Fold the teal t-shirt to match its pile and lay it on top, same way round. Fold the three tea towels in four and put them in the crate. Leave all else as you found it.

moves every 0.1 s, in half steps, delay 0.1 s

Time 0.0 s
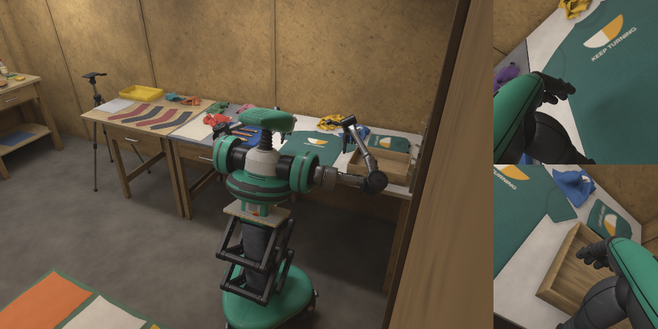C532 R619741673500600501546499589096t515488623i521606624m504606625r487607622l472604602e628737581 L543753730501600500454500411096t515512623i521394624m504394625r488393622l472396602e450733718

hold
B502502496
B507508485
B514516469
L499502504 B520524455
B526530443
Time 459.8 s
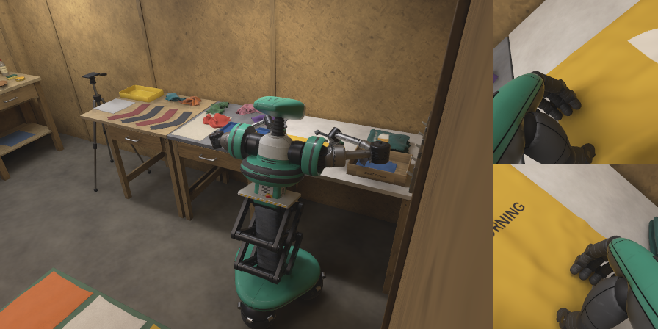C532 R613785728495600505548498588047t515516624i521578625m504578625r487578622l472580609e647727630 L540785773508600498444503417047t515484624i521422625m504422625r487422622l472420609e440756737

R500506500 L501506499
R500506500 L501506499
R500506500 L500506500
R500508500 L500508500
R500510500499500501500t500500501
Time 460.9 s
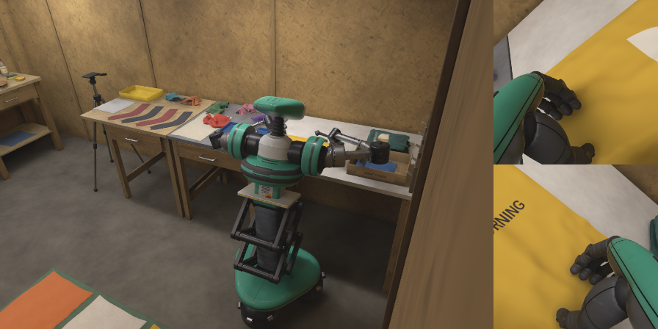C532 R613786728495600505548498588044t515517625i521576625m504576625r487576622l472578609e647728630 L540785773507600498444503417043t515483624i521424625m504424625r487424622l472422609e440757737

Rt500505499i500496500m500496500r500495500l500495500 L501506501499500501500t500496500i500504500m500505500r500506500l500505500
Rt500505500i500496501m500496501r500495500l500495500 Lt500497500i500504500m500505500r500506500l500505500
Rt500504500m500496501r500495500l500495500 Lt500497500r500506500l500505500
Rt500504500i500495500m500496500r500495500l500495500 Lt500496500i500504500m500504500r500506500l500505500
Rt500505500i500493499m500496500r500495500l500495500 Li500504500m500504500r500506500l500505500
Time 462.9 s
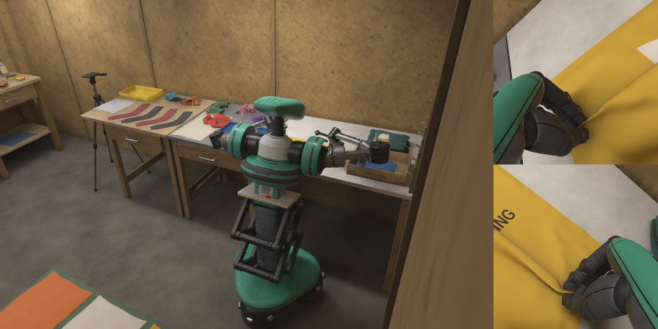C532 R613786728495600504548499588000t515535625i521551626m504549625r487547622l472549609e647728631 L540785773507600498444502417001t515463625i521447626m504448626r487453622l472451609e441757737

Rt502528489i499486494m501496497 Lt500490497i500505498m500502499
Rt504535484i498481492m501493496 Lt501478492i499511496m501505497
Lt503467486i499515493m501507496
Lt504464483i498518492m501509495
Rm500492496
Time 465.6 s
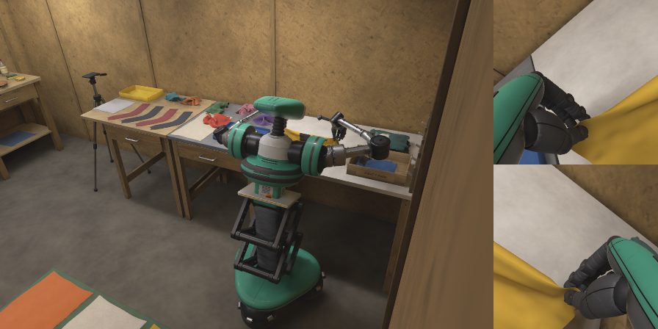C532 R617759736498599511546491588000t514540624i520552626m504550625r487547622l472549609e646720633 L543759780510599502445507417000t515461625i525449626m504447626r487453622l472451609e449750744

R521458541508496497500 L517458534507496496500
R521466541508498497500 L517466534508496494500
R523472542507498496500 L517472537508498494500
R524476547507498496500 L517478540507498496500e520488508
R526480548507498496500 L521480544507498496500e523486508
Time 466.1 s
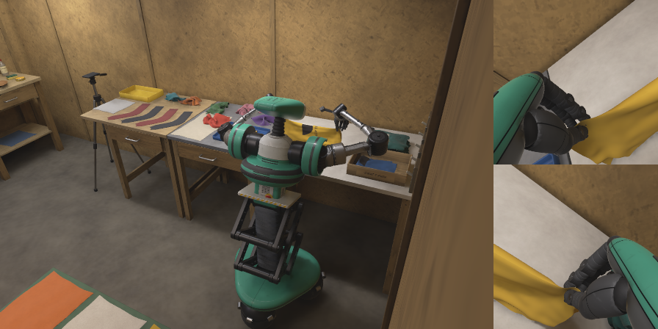C532 R623749747500599517543485589000t514540624i520552626m504550625r487547622l472549609e645718639 L547750789514599509447515416000t515461625i525449626m504447626r487453622l472451609e456747747

R527482549510498496500 L523482545507496496500
R528486554510498496500 L524484547508496494500
R530490555508498497500 L523488548508498494500
R524492547506498497500 L520492542507498496500
R518496535506498497500e494496520 L514496531
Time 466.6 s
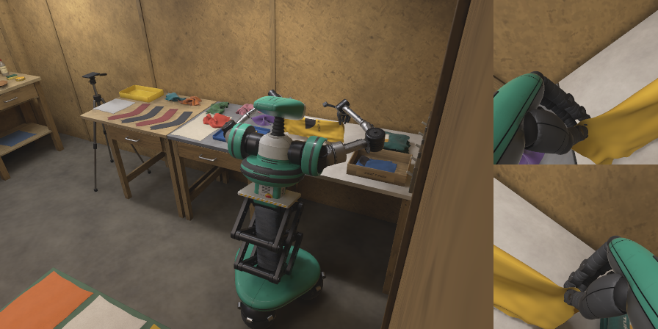C532 R630746761502597523541478589000t514540624i520552626m504550625r487547622l472549609e643718648 L553745801517597515450521416000t515461625i525449626m504447626r487453622l472451609e462745749

R510498518 L507498516504498499500
hold
L499498499501500499500
L499500499
hold
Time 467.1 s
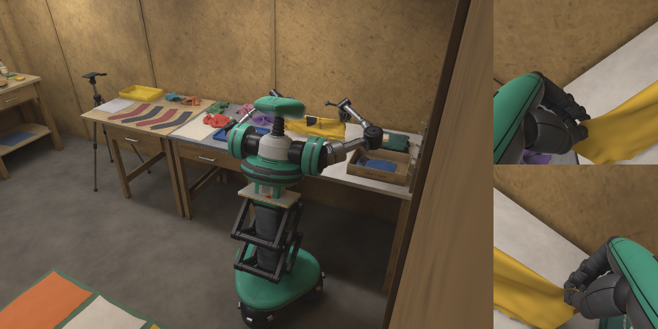C532 R632745764503597525540476588000t514540624i520552626m504550625r487547622l472549609e643717649 L554745804518597517451523416000t515461625i525449626m504447626r487453622l472451609e464746749

hold
hold
hold
hold
hold
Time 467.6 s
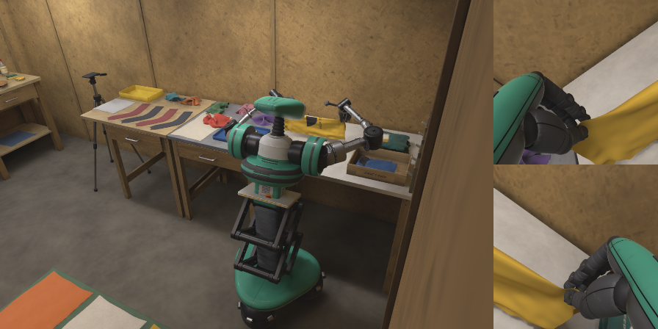C532 R632746764503597525540476588000t514540624i520552626m504550625r487547622l472549609e643717649 L555745804518597517451523416000t515461625i525449626m504447626r487453622l472451609e464746749

hold
hold
hold
hold
hold
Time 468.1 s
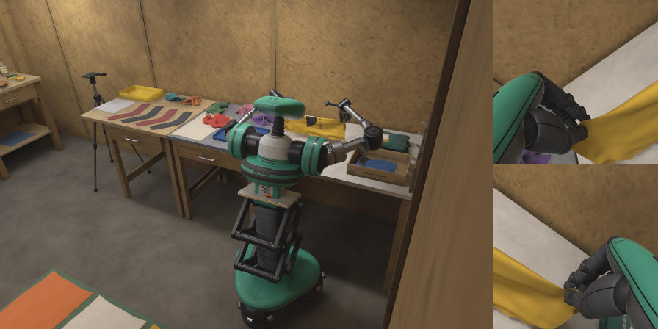C532 R632746764503597525540476588000t514540624i520552626m504550625r487547622l472549609e643717649 L555745804518597517451523416000t515461625i525449626m504447626r487453622l472451609e464746749

hold
hold
hold
hold
hold
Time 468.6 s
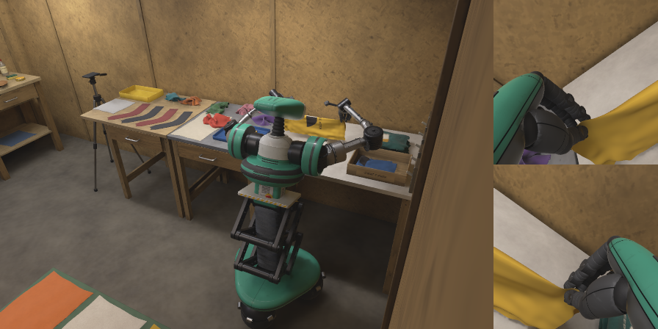C532 R632746764503597525540476588000t514540624i520552626m504550625r487547622l472549609e643717649 L555745804518597517451523416000t515461625i525449626m504447626r487453622l472451609e464746749

hold
hold
hold
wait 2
R497510497 L499510496
R494522492 L497520492499500501500
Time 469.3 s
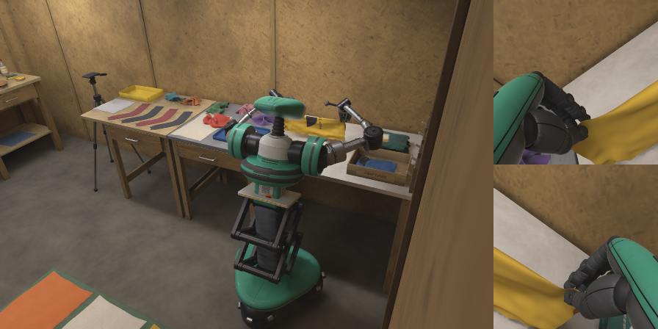C532 R632746764503597525540476588000t514540624i520552626m504550625r487547622l472549609e643717649 L555745804518597517451523416000t515461625i525449626m504447626r487453622l472451609e463746749

R490532482496500501500 L491530483497500503500
R484530470493500501500 L487528473494500503500
R477528460490500504500 L479526462493500504500
R474522455489500506500 L474522452489500506500
R474522452489500506500 L473522451489500506500
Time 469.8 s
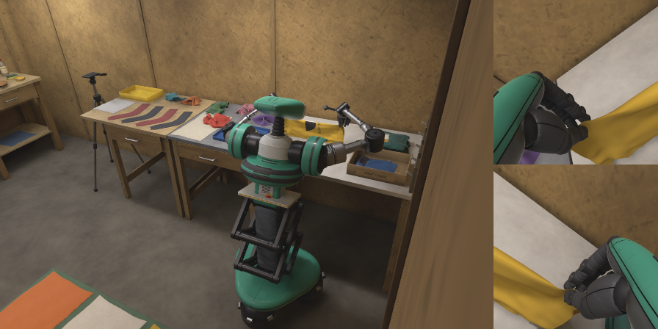C532 R628753758501598520541481589000t514540624i520552626m504550625r487547622l472549609e644720644 L551753798515598513450519415000t515461625i525449626m504447626r487453622l472451609e458749747

R476524453489500506500e504498476 L477524455489500506500
R477528458489500506500 L477528458490500507500
R477530460489500506500 L479530459489500509500
R479536462486500506500 L477534460487500507500
R480536463486500506500 L480536463487500507500e479502493
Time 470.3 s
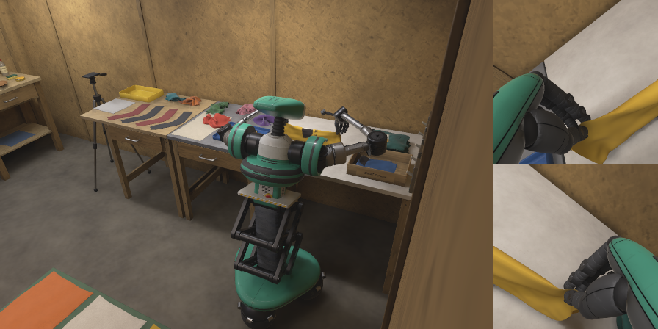C532 R622760746497599510542492591000t514540624i520552626m504550625r487547622l472549609e645721639 L545760786510599503450508414000t515461625i525449626m504447626r487453622l472451609e452751745

R480536463486498506500 L482538465486500509500
R482538465486498506500 L482538465486500509500
R483540466484500507500 L482540465486500509500
R482542465484500507500 L482540465486500509500
R482540465484500507500 L482540465486500509500
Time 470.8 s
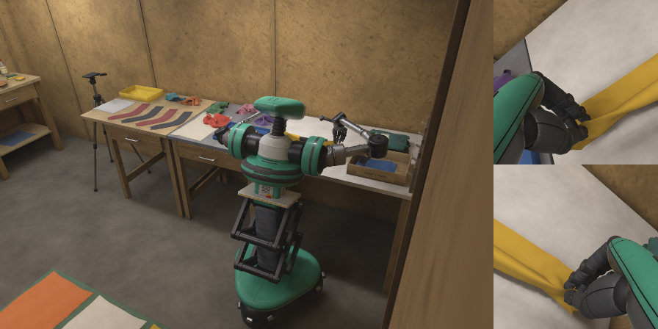C532 R617770737491600498541506591000t514540624i520552626m504550625r487547622l472549609e646723636 L540770777503600492450495414000t515461625i525449626m504447626r487453622l472451609e448753743

R482540465484500507500 L482540465486500509500
R480538466484500507500e500502497 L482540465484500510500
R482538468484500507500 L482538468484500510500
R483530472487500507500 L486530472486500509500
R489522477489500506500 L490522479489500506500
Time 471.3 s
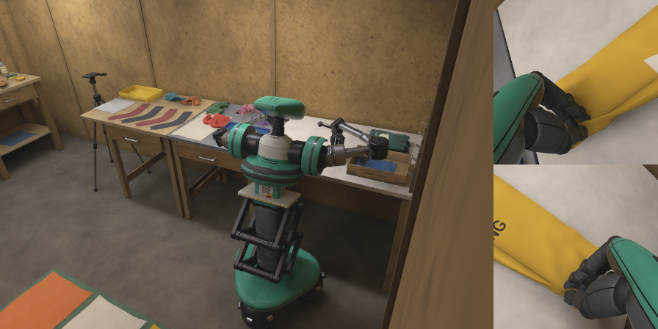C532 R612780727485598485541520589000t514540624i520552626m504550625r487547622l472549609e646725635 L535780767496598479451480415000t515460625i525449626m504447626r487453622l472451609e445755740

R494512489 L493510487
R499504496
hold
R500498500 L500500500
hold
hold
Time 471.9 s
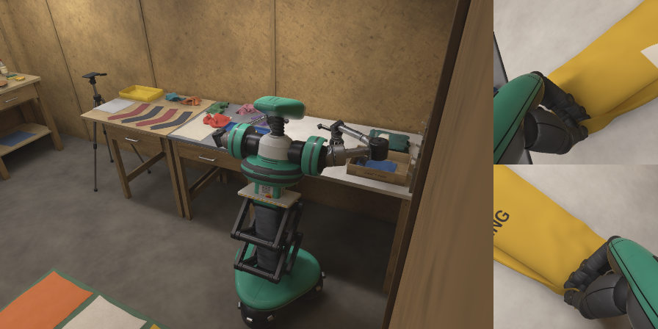C532 R611783725484597481540524588000t514540624i520552626m504550625r487547622l472549609e646725635 L534782765494597475451476416000t515460625i525449626m504447626r487453622l472451609e445755740

R500500500506500497500 L500500500506500497500
R500500497511500494500 L499500499511500494500
R497500494518500490500 L497500497518500490500
R499500493523500489500 L497500494523502486500
R497500494525500489500 L496500493524502484500
R497502494527500487500 L496502493525500486500
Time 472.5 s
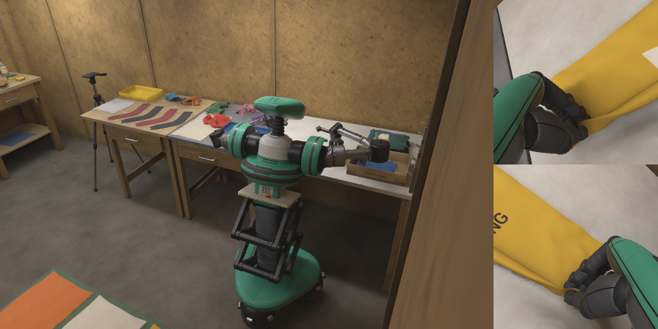C532 R611783725490599495541509591000t514540624i520552626m504550625r487547622l472549609e647727629 L534782765501599489449491414000t515460625i525449626m504447626r487453622l472451609e438754736

R497502494527500487500 L497502494525500486500
R497502494527500487500 L499502493525500486500
R499502493527500487500 L497502494525500483500
R497502494525500489500 L497502494524500484500
R499502496521500490500 L497502494521500487500
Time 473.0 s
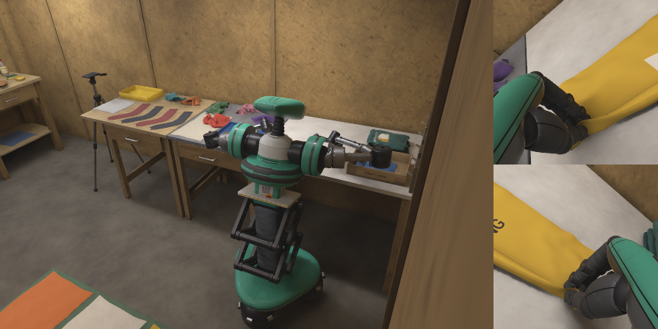C532 R611783725501598519541483590000t514540624i520552626m504550625r487547622l472549609e646730621 L534783765515598512450517415000t515460625i525449626m504447626r487453622l472451609e429753730

R497502497516500493500 L499502496514500491500
L499500499507500496500
hold
R500500500501500499500 L500500500501500499500
hold
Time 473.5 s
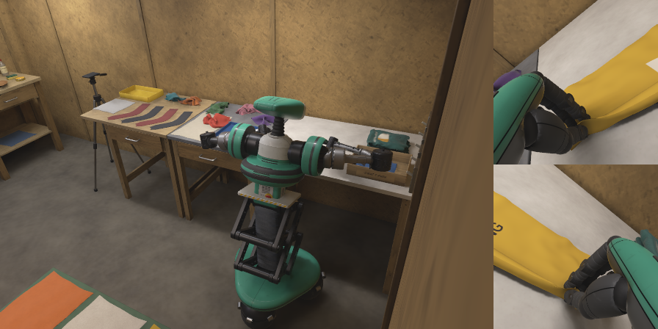C532 R610783724505596527540473588000t514540624i520552626m504550625r487547622l472549609e646731619 L534783764519596520451527417000t515460625i525449626m504447626r487453622l472451609e427752729

R501500499
hold
hold
hold
R497498497499500501500t505532485i499480491m500491496r500501500 L497498497499500501500t504468484
R496498493496500501500t503521491i500488495m500498498r500506500l499505501 L496498493497500503500t503478490i495510495m500505496r500495501l499495501
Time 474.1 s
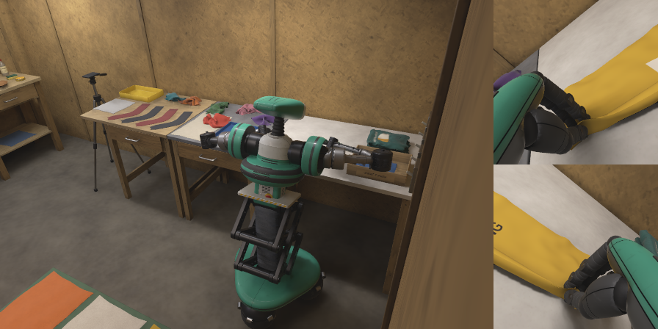C532 R611783724505596528540472588000t514540624i520552626m504550625r487547622l472549609e646731618 L534783764520596520451528417000t515460625i525449626m504447626r487453622l472451609e427752728

R494498489494500503500t501501497i501506500m500510499r499517502l498514501 L494498489493500504500t501499498i496495499m500493499r499487501l498486501
R491498486493500504500t500486500i500514500m501516501r500517500l500519500 L491500486493500504500t500514500i498486500m500487500r499480500l499481500
R491498483492500506500t500483500i499516500m500513500 L491498483490500504500t501517501i499484500m500485500r500484499l500485500
R491498483490500504500i499514499m500512500r501507499 L491498483490500504500t500517501i499485500r501490499l501492499
R493500484490500504500t500493500i500506499m500505499r500506500l501505499 L491498486492500506500t500507500i499493499m500496499r501495500l501495499
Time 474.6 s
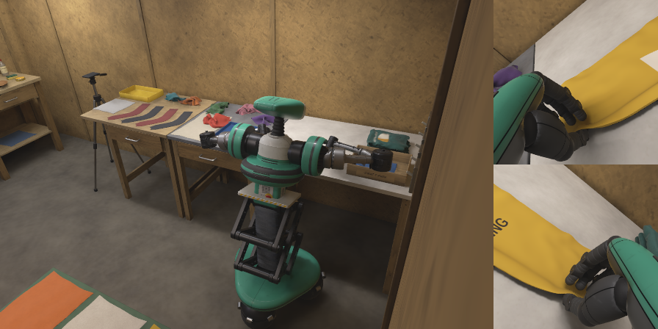C532 R609783721502597522540479589022t515528624i521566626m504565625r487564622l472567610e646730617 L532783761517598514450521416023t515472624i522435626m504433626r486434622l471432610e426751729

R491500486490500504500t500499500m500503500 L491500486492500506500i499498500
R493500487493500504500 L493500487493500504500i500501500
R496498490494500503500 L496498490494500503500
L497498494t500499500
R499498499
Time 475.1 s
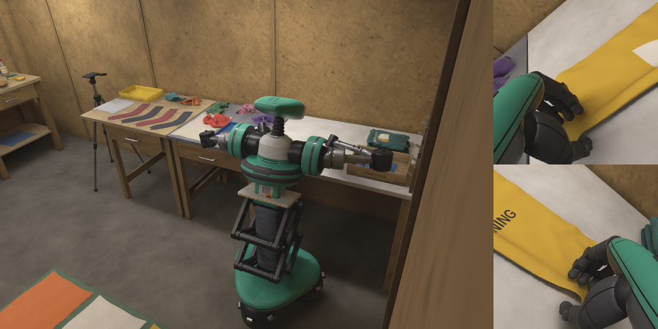C532 R607783717499599516541486590029t515525624i521569625m504569625r487569622l472571609e646730617 L530783757513599508450514415030t515476624i521431625m504431625r487431622l472429609e426750729

hold
hold
R500480500497496500500t500494500i500506500m500506500r500506500l500507500 L499480501497502503500
R500458500494492500500t500488500i500511500m500512500r500510500l500511500 L499460501496504504500
R500444503492486500500t500487500i500513500m500513500r500513499l500513500e500476497 L497442503496506507500e510480518
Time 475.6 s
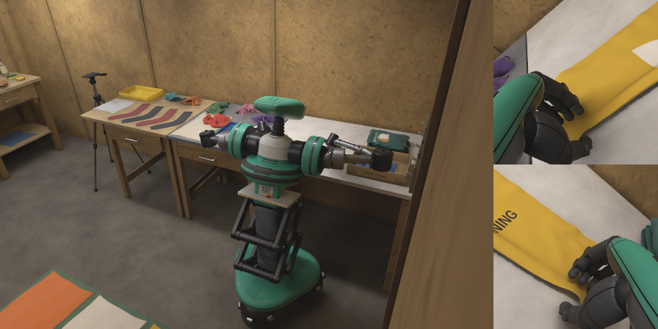C532 R607779717499599514539488591039t515520624i521574625m504574625r487574622l472577609e646729617 L530779757512599507449512415029t515475624i521431625m504431625r487431622l472429609e427749730

R499444504492480500500 L494438503496508507500
R496450510493474499500 L493438504500510506500
R490462516496470499500r500502500 L492446503503510503500
R485470524497468497500 L489454503504512501500
R479474530499468499500 L487460504503512500500
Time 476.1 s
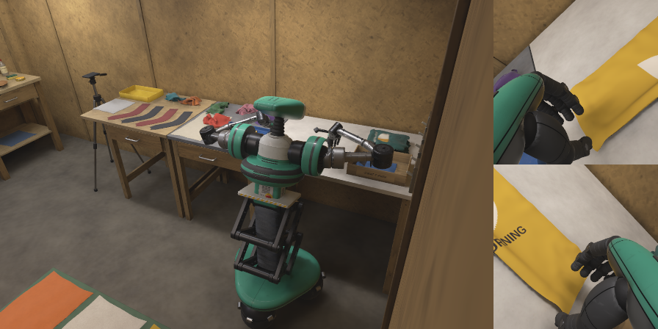C532 R605768720498600507517493598057t515511624i521583625m504583625r487583621l472585609e646725619 L528765758508599506441510420029t515475624i521431625m504431625r487431622l472429609e427744732

R476476535499466499500 L486462506503512500500
R475480540499466499500 L484464504503514500500
R472482543499464496500 L483468503503514500500
R469486543500464497500 L482470504504514499500
R469490540499464499500e496486552 L482470504504512499500
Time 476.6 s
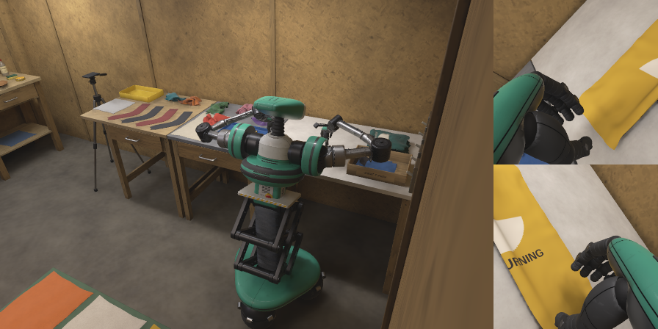C532 R599764730499600505486495599057t515511624i521583625m504583625r487584621l472585609e646722631 L524756759509599508432512428029t515475624i521431625m504431625r487431622l472429609e422737728

R470492538499464499500 L483472503503512500500
R472494534499464499500 L483474503501512499500
R472498531500466500500 L484474504501514499500
R473502530500466500500 L484474504501514499500
R472504528500466500500 L484474504501512499500
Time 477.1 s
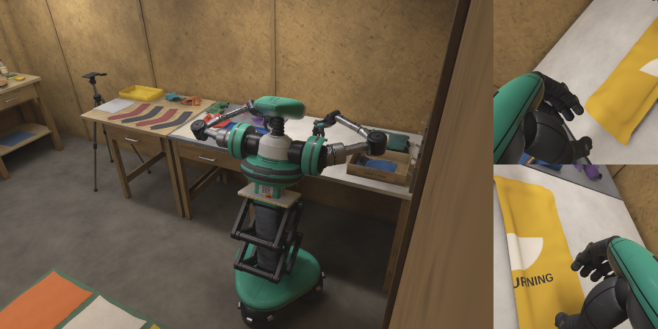C532 R591763739499600503456497590057t515511624i521583625m504583625r487584621l472585609e645721643 L520749760511599510424514436029t515475624i521431625m504431625r487431622l472429609e417731723

R472506528500466500500 L483476503501512499500
R472510526499468499500 L483476503501512499500
R472512526500468500500 L484478504501512499500
R469514526500466500500e485506547 L484480504500512497500
R469518526500466500500 L483480506500512497500
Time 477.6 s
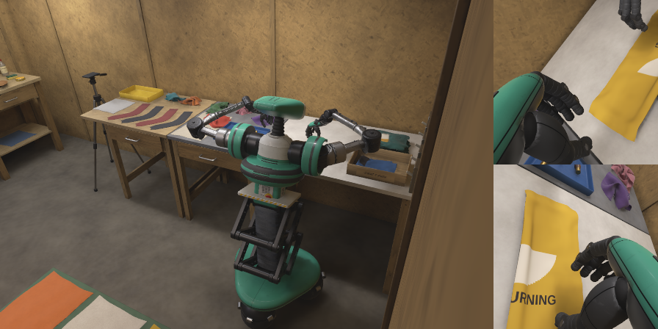C532 R584766746499600501431498573057t515511624i521583625m504583625r487584621l472585609e641723655 L516744761513599510418516445029t515475624i521431625m504431625r487431622l472429609e413724717

R469520526501466499500 L482480504500512500500
R469522526500466500500 L482480504500512500500
R469526523500468500500 L483484503500512497500
R473524518500474500500 L486488503500508497500
R480516514501482501500 L490492501500506497500
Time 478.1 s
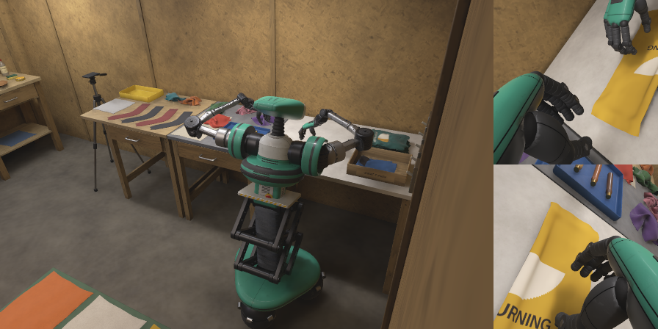C532 R576772752499600500414499550057t515511624i521583625m504583625r487584621l472585609e636728667 L512740762515598509413517453029t515475624i521431625m504431625r487431622l472429609e410719712

R490508507500490500500 L496494501500504500500
hold
hold
hold
R500508500 L499500499
R500516500
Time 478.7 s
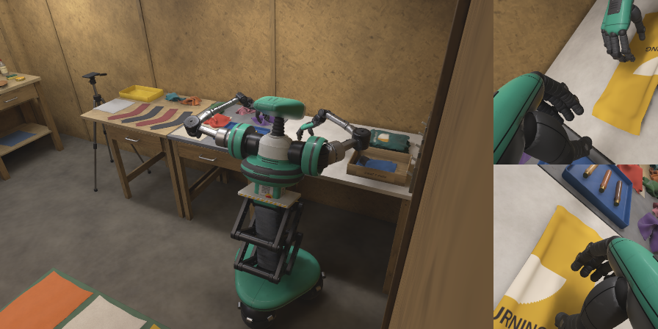C532 R575773752499600500411499546057t515511624i521583625m504583625r487584621l472585609e634729669 L511739762515598508413517455029t515475624i521431625m504431625r487431622l472429609e410719712

R501526499
R501532499e501508496
R501538499
R500536500
R500530500
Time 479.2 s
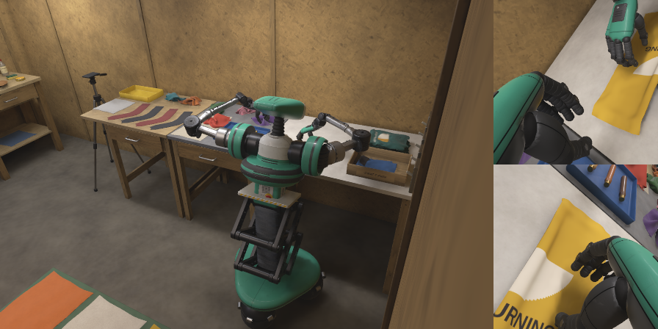C532 R575780752499600500411499546057t515511624i521583625m504583625r487584621l472585609e634732669 L511739762515598508413517455029t515475624i521431625m504431625r487431622l472429609e410719711

R501520501501500499500
R500510500
hold
hold
R501500499
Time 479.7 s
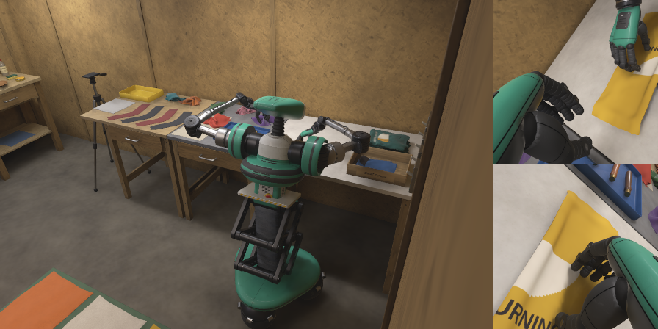C532 R575784753499600501411499546057t515511624i521583625m504583625r487584621l472585609e634733668 L511739762515598508413517455029t515475624i521431625m504431625r487431622l472429609e410719711

hold
R500502500
R500504500
R500506500
R500508500
